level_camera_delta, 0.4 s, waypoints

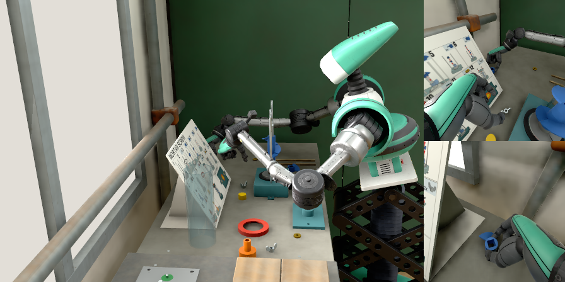R -60 759 1934, 2 87 -49, -100 0 -4, 14, tips 15 26 125, 15 66 126, 6 44 65, -10 41 59, -21 40 53. L 72 646 1719, 38 84 38, 69 2 -72, 26, tips 15 -18 125, 15 -75 126, 6 -43 74, -10 -40 66, -21 -39 60. Base. Camera 795, -2 32 95, 100 5 0

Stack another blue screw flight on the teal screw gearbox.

R523402512499499500486t501509498i501493498m500501499r499501499l500500500 L500500500500501500499t500501500i500500500m500500500r500500500l500500500 B499500500
